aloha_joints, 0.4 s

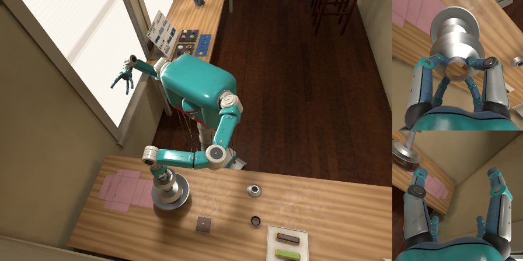R joints -19 33 66 140 -71 75 -111, 272 -424 446, 85 50 -17, 51 -86 -2, 126, tips 0 -73 123, 72 0 123, 0 72 123, -72 0 123. L joints 82 44 -60 83 -92 101 -106, 520 184 353, 2 0 -100, -94 -33 -2, 43, tips 0 28 122, 29 0 122, 0 -28 122, -28 0 122. Torso joints 586. Base. Camera 662 759 1456, -34 -46 -82, -65 74 -15
[1.432, 0.771, -1.042, 1.452, -1.600, 1.761, -1.841, 0.34, 0.000, 0.028, 0.122, 0.029, 0.000, 0.122, 0.000, -0.028, 0.122, -0.028, 0.000, 0.122, -0.329, 0.582, 1.153, 2.447, -1.243, 1.311, -1.941, 1.00, 0.000, -0.073, 0.123, 0.072, 0.000, 0.123, 0.000, 0.072, 0.123, -0.072, 0.000, 0.123, 0.586, 0.000, 0.000, 0.000]

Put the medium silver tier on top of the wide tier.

[1.409, 0.692, -1.081, 1.353, -1.633, 1.718, -1.920, 0.23, 0.000, -0.003, 0.104, -0.013, 0.000, 0.095, 0.000, 0.013, 0.094, 0.013, 0.000, 0.094, -0.329, 0.582, 1.153, 2.445, -1.241, 1.312, -1.943, 1.00, 0.000, -0.073, 0.123, 0.072, 0.000, 0.123, 0.000, 0.072, 0.123, -0.072, 0.000, 0.123, 0.586, 0.000, 0.000, 0.000]
